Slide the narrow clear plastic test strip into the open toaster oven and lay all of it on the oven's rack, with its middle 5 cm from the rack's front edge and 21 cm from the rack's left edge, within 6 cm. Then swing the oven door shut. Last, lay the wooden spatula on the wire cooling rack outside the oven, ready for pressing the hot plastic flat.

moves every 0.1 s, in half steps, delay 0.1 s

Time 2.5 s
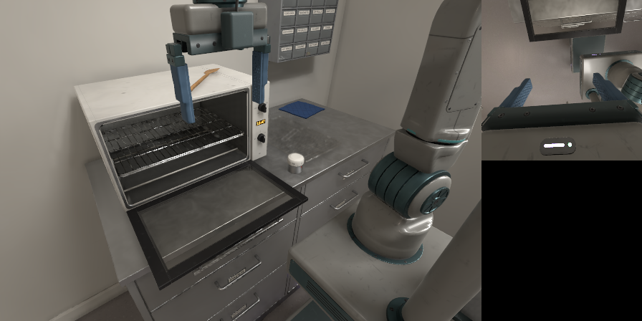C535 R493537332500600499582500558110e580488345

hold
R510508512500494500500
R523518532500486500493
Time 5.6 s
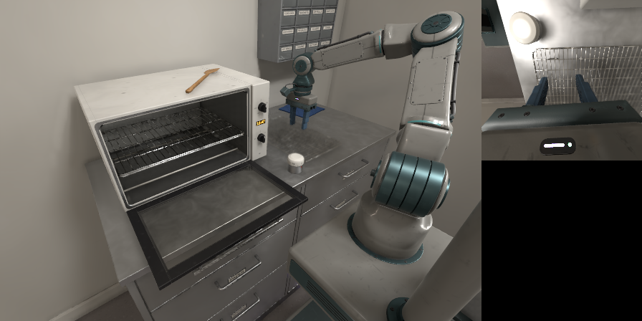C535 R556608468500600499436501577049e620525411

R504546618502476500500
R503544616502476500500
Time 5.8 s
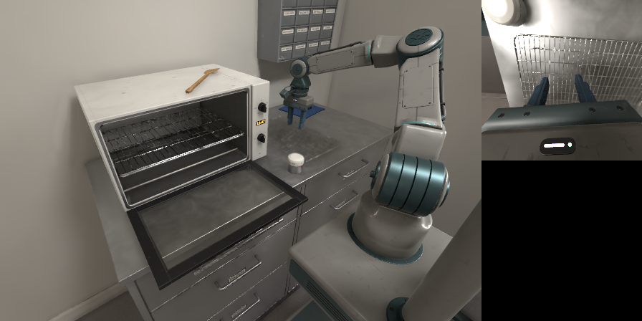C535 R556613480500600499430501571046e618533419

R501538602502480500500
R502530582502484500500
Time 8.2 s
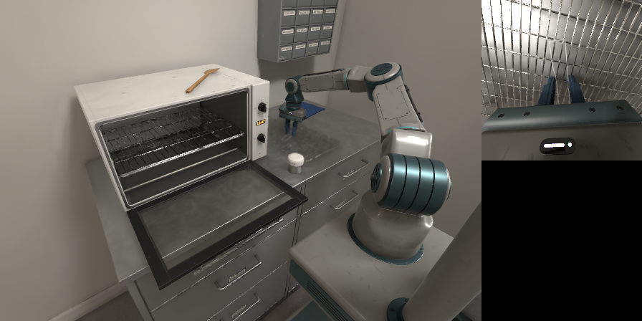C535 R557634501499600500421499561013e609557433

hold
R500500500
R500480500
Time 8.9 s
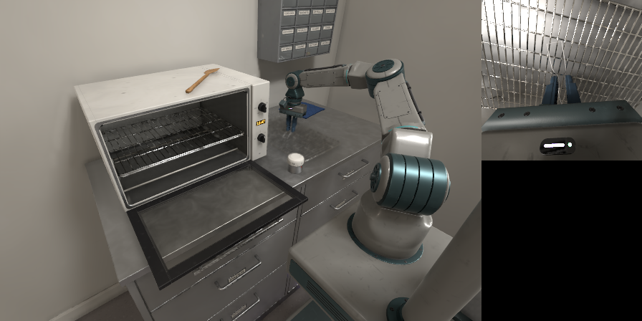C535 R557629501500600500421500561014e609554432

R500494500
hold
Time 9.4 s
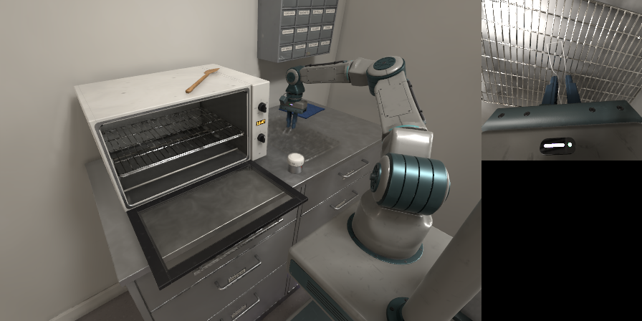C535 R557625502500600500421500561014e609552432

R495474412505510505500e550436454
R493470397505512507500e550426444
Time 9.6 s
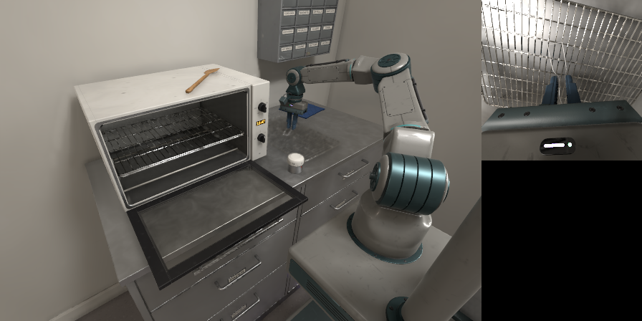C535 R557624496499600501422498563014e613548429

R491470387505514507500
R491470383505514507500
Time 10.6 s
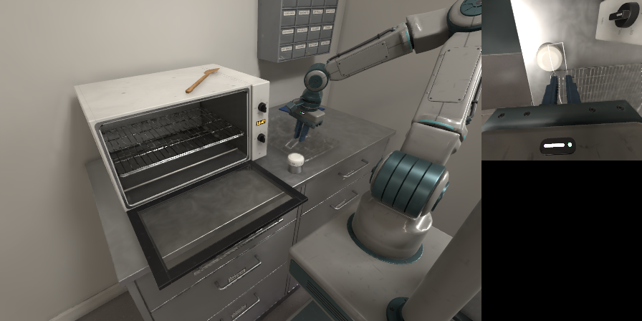C535 R551609440490598515439482577014e626512393

R439466406512506510500
R429468415514504513500
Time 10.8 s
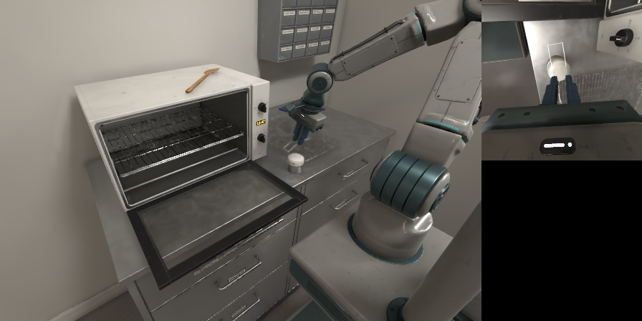C535 R548606432487598518442478578014e624506384

R418468423514502513500e450458447
R410468432516502513500e441462453
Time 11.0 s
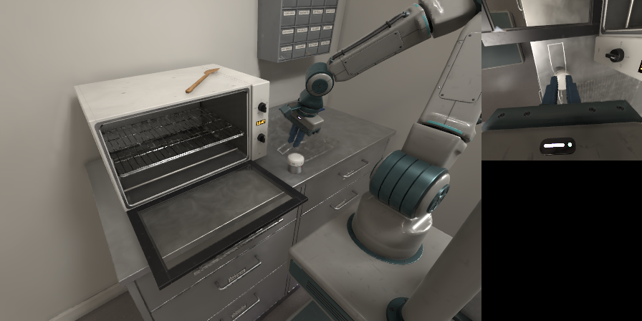C535 R540602421484596524445471578014e619501377

R403470441516500513500
R402472445518500515500
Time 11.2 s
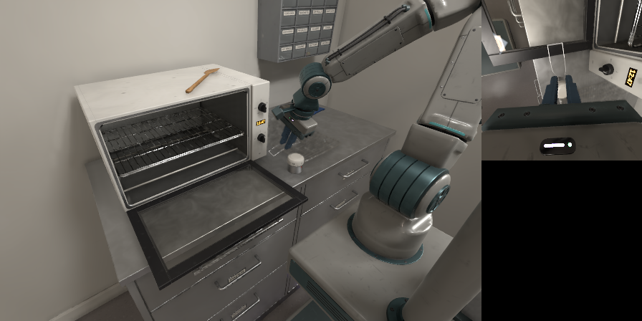C535 R531599414480593530447464577014e613497372

R397474450518498515500
R396478458520498516500
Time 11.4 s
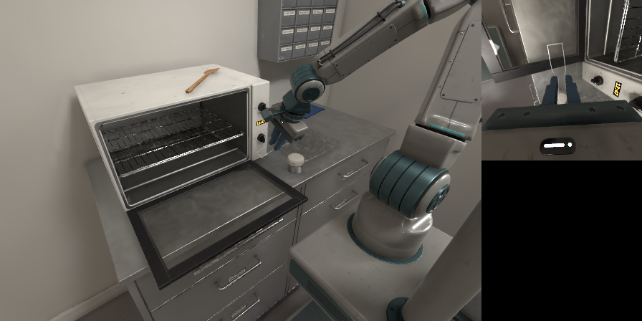C535 R522596408476590536449457574014e605493367

R394482468520500516500
R393488474520500516500
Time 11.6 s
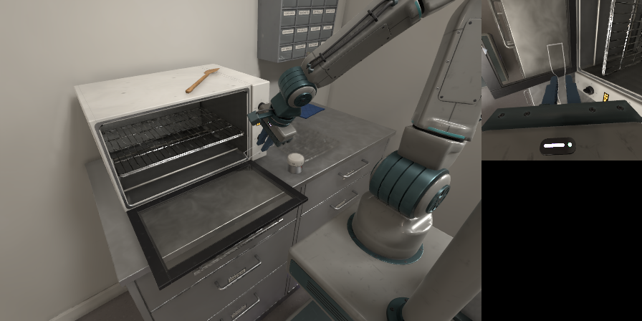C535 R511594404471586542451449571014e595490360

R392490480522500516500
R393494486522500516500
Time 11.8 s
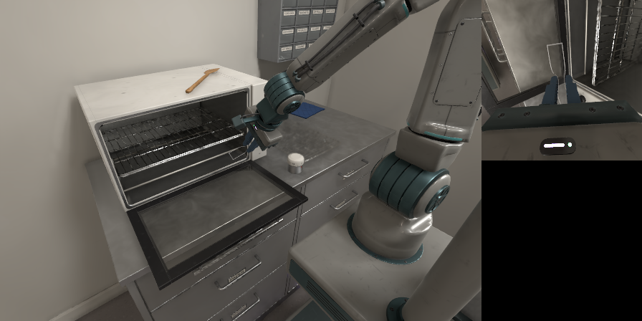C535 R500593401467582548454442567014e585489353

R393496496522500516500e388516430
R393498506520500516500e387524426
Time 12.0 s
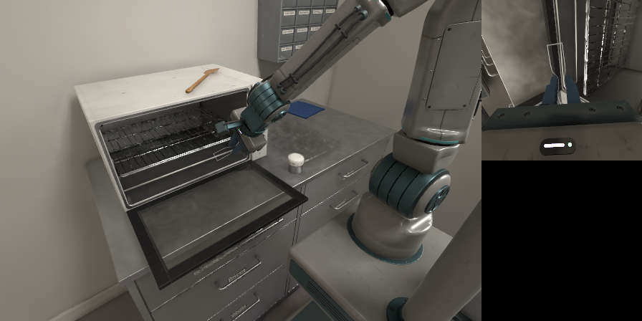C535 R490592399463576554457435562014e573489347

R401500520518498513500
R413502534516500511500
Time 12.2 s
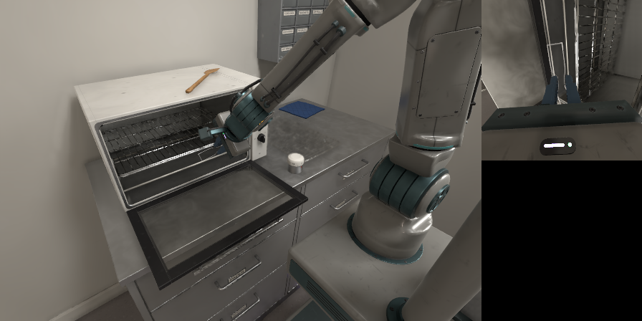C535 R479592400459570559460428557014e562491339

R427504550513500508500
R433506560509500508500
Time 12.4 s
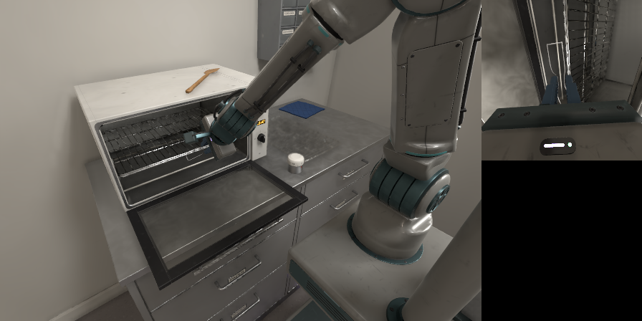C535 R470593402457565562463424553014e551495333

R440508567507500507500
R446508566507500505500e433536515
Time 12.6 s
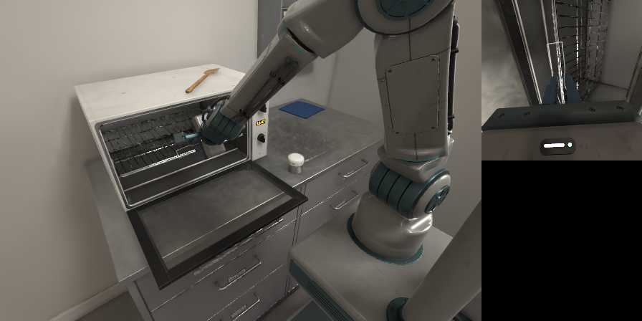C535 R462594408455562565464421551014e543499331

R458506558505500505500e448528522
R466506545e463522526
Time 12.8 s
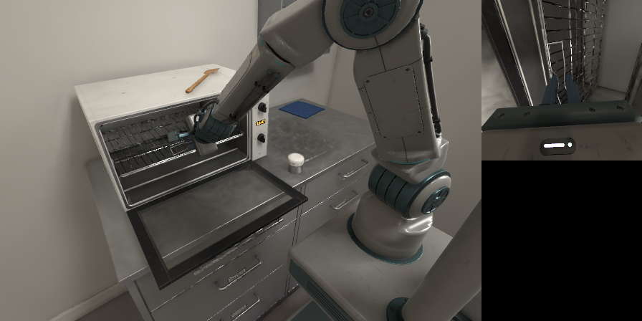C535 R457595415454560566466420549014e535503333

R476508536502500502500e473516528
R481510529
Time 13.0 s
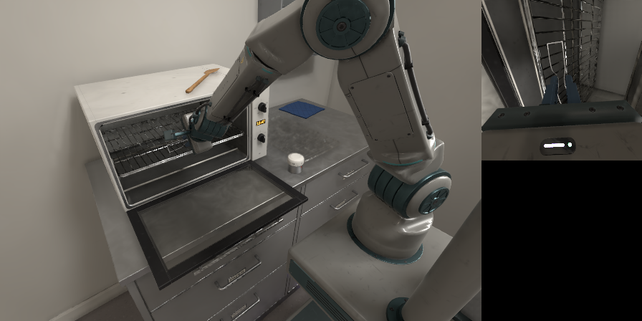C535 R453596419453558567467419548014e531505335

R482512525502500500500
R484512522
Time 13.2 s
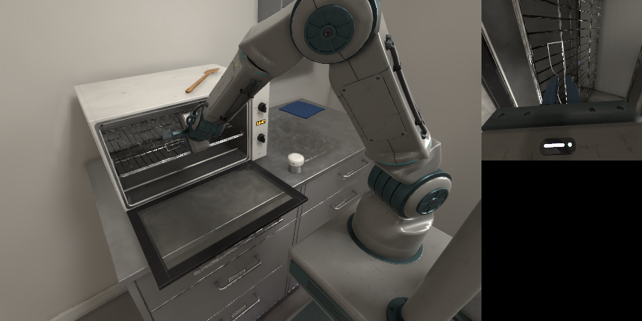C535 R451597422453558567467419548014e529507337

R489508514
R497502508500500500509
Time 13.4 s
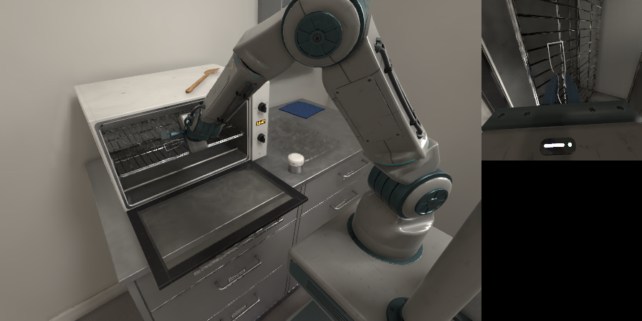C535 R449599425453558567467418547014e526508339

R498494502
R497492504500500500510
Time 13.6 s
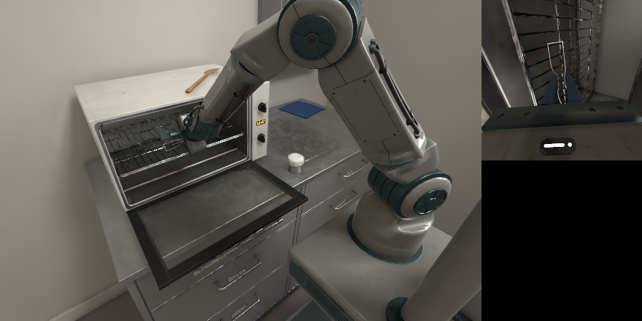C535 R449599426453558567467418547023e526509340

R497490506
R497490508
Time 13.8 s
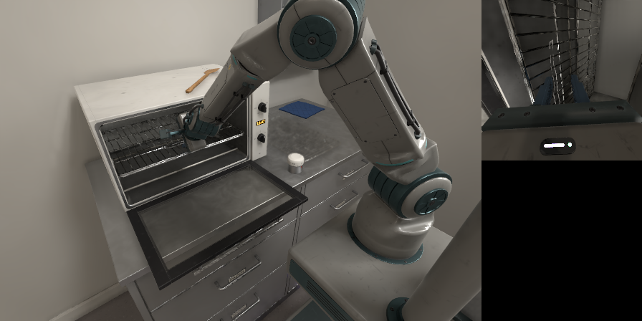C535 R448598426453558567467418547033e526509339

hold
hold
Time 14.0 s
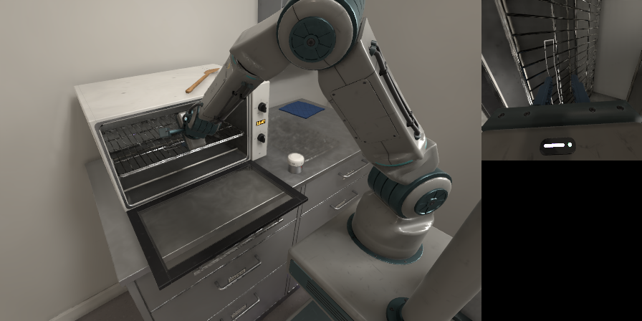C535 R448597427453558567467418547033e526509339

hold
hold
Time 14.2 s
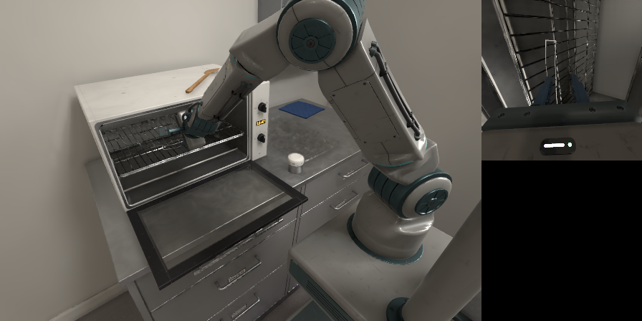C535 R448597427453558567467418547033e525509338

hold
R512494476
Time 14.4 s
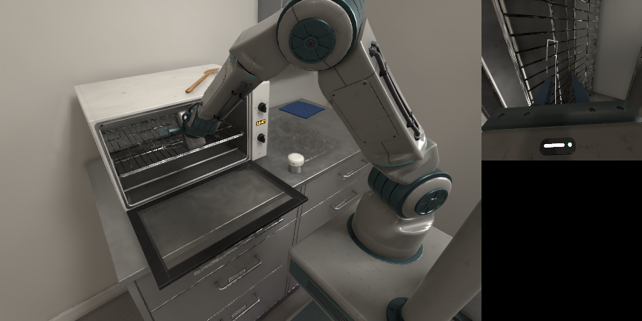C535 R448597427453558567467418547033e525509338

R525486449
R537480423e549472448
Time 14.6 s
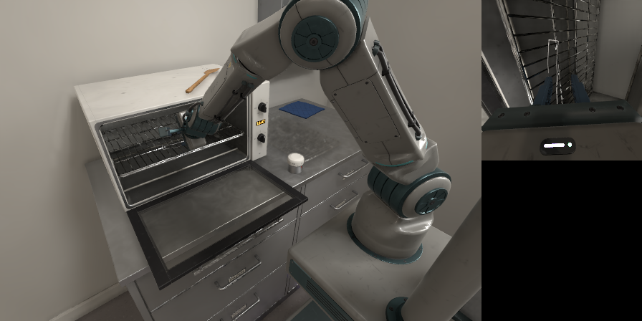C535 R449596424453558567467418547033e526509338

R543478414e558470443
R544480408500500500500e566470448
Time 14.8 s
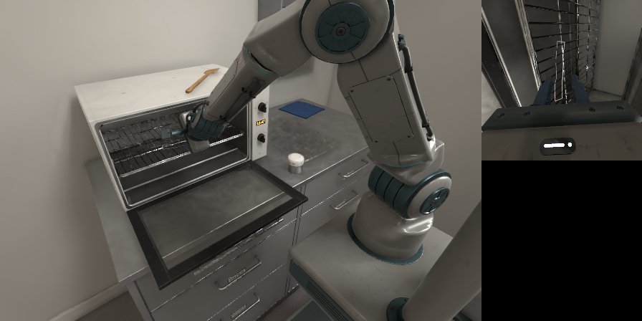C535 R453594416453557567467418547033e531506333

R540482405500500500497
R535494399
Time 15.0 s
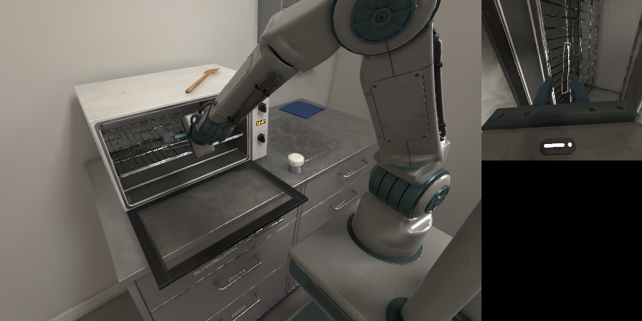C535 R457592406453557567467418547033e538502327

R529504391502500500495
R518518381
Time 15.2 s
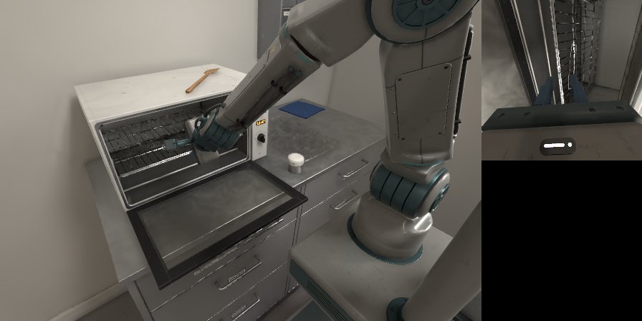C535 R461591396453557567467418547025e545499325

R511526378504500503495
R507532377e505514444
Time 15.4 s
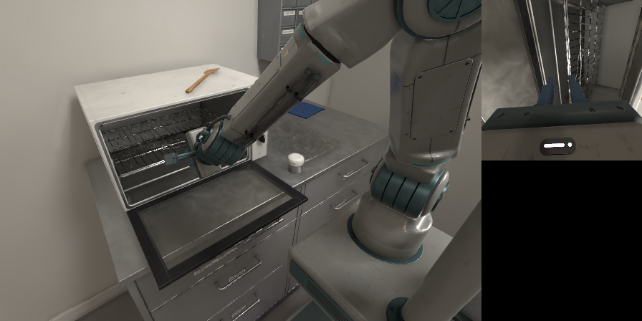C535 R462592387453557567467418546025e549498323

R505534377502500502495
R503534375502500502500
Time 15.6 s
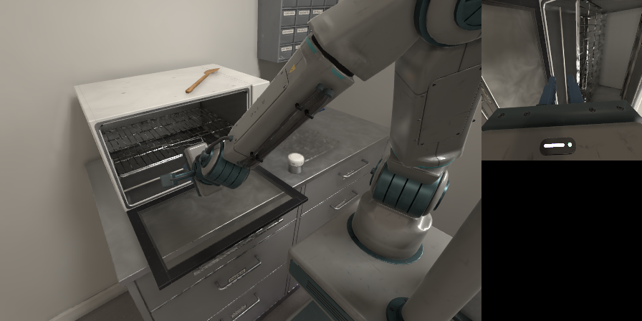C535 R463596372452555568468417545015e550499317

R505534377504500503495
R505534377
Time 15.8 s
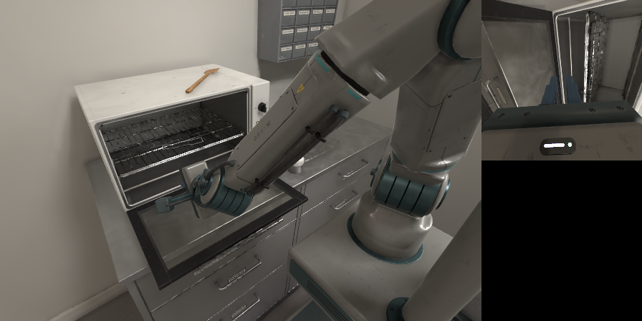C535 R464600359452554569469416545009e550501311

R505534375502500500500
R503534377502500500500
